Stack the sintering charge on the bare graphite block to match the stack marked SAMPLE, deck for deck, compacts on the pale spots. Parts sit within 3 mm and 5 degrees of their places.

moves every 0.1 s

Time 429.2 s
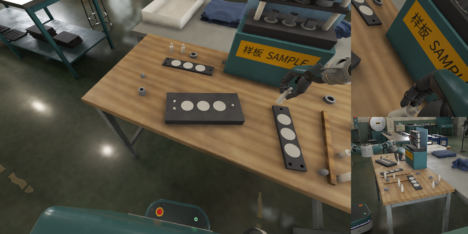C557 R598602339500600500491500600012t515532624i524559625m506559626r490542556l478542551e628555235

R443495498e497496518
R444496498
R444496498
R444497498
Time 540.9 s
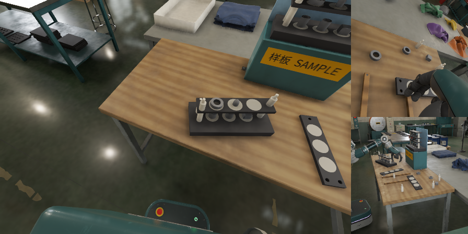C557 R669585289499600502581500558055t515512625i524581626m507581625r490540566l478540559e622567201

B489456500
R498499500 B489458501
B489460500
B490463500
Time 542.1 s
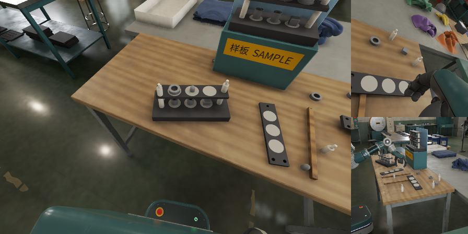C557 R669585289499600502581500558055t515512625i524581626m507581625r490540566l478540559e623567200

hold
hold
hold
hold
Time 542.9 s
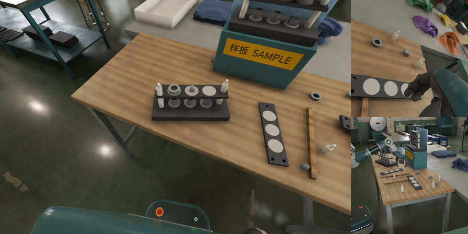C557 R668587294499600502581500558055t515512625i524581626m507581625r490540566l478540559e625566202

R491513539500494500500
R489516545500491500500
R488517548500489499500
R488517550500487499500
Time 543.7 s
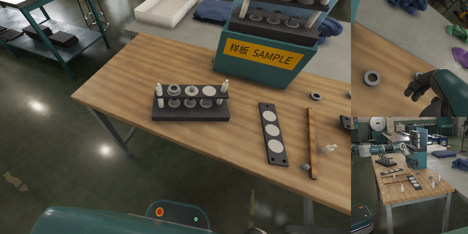C557 R659601334499600500558500582055t515512625i524581626m507581625r490540566l478540559e628550229

R489517549501487499500
R489520546500488500500
R490520543500489500500
R492519532501493499500
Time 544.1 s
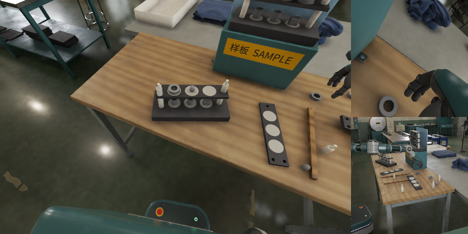C557 R655610353499600499543501590055t515512625i524581626m507581625r490540566l478540559e625548249

R495516519
R497509507501499499500
hold
hold
R499499499
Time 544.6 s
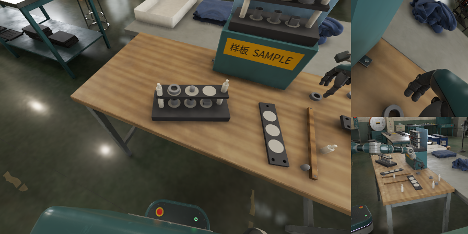C557 R654614357500600500542500591055t515512625i524581626m507581625r490540566l478540559e623550255

R499501499
R499511499
R499522500
R499525499500500501500
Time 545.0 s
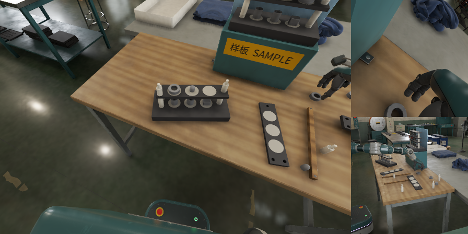C557 R655619357500600500542500591055t515512625i524581626m507581625r490540566l478540559e623552256

R498520499e498508508
R498511499e498504506
R498503499e498500503
Re499501502
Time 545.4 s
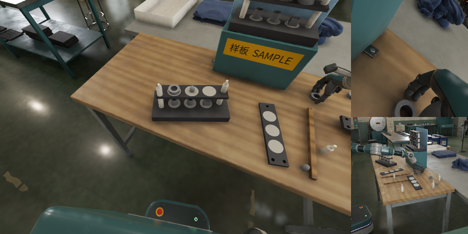C557 R655625357499600500542500591055t515512625i524581626m507581625r490540566l478540559e622554257

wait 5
R498499499
hold
hold
Rt500504500i500495500m500495501
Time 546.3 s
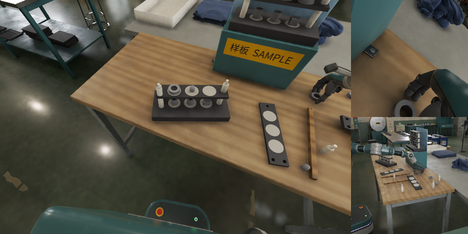C557 R655625357499600500542500591055t515512625i524581626m507581625r490540566l478540559e622554257

hold
Rt500505500i500495500m500495500
Rt500505500i500494500m500494500
Ri500494500m500494500
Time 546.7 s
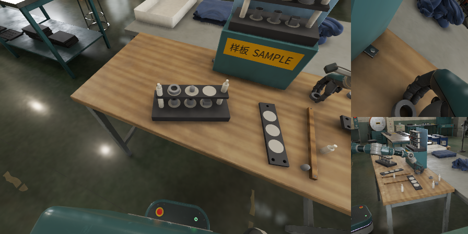C557 R655625357499600500542500591041t515518625i524573626m507574626r490540566l478540559e622554257

Rt500505500i500494500m500494500
Rt500505500i500493500m500494500
Rt500500499i500498500m500497500
Rt501509498i499495498m500496498r500500499
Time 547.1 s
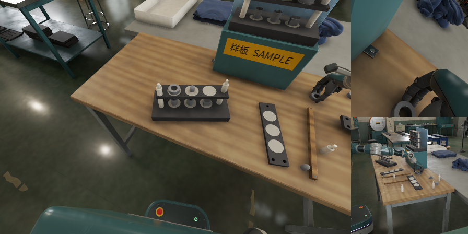C557 R655624357499600500542500591037t515518625i524570626m507570626r490540566l478540559e622554257

R498499498t502518496i499492498m499493497r500500497l501500498
Rt502525494i498489497m499491496
Rr500500497l501500497
R498493499i498488497m500490497r500500497
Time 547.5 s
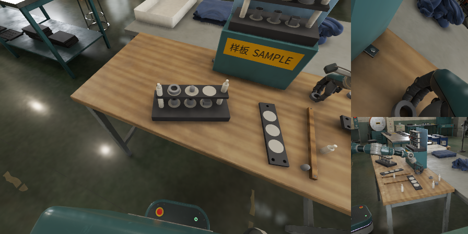C557 R654625357499600500542500591034t515521624i524570626m506569625r490540562l479540556e622554257

R498485499l500500498
R491475495r500500497l500500498
R481467489500498500500
R470466482500496500500m500490496r500501497l500501498
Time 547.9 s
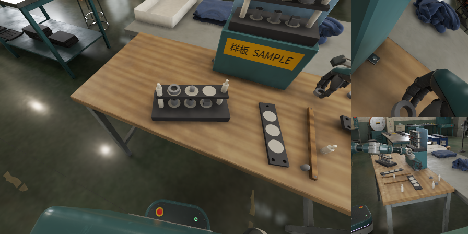C557 R650614354500600500540500591034t515521624i523570626m506569625r490540559l479540554e624550252

R462471476500494500500
R455477475500492500500r500501498l500501498
R451480477500490500500
R449481483500489500500e503497481
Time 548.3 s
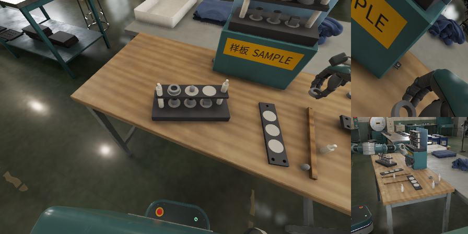C557 R632605345500600501529499596034t515521624i524570626m506569625r490541557l478541552e627549238

R448481488499489501500r499501499l500501499
R446481492499489501500
R446482494499490500500
R446481496500490500500r500502499
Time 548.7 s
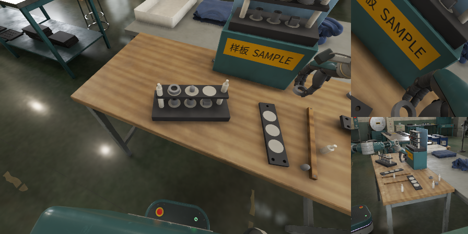C557 R613598342500600500517500599034t515521624i524570626m506569625r490542556l478542551e628547236

R446480498500489501500e497490510
R446480500500489501500e496487513
R447481501500490500500e495488517
R447481501500490500500e494488519
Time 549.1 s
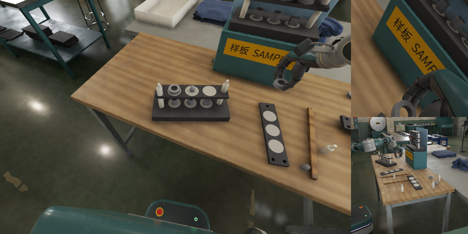C557 R588590342500600500500500600034t515521624i524570626m506569625r490543556l478542551e626542241

R447481502500490500500e492485521
R447480503500490500500e490483523
R447481503500489500500e488483525
R447482503500489500500e487484526
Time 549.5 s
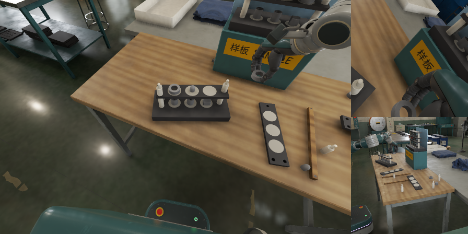C557 R569583342501600500487500599034t515521624i524570626m506569625r490543556l478542551e622535251

R447484503500490501500e485484527
R446491503500490501500e483486528
R445498503500490500500e481488530
R450511502500492500500e481495530
